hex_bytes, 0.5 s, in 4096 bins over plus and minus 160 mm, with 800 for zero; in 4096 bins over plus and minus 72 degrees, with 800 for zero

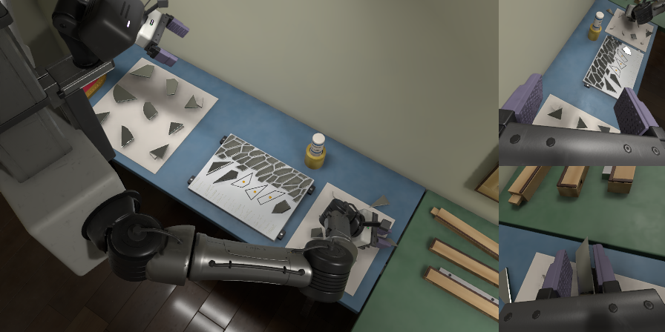R 364 1300 472, 82 55 -15, -18 0 -98, 30. L -202 982 897, 80 57 -18, -23 0 -97, 94. Base. Camera 1323, -1 88 48, 100 1 0

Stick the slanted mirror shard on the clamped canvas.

800800800800800800D98800800800800800800000800800800
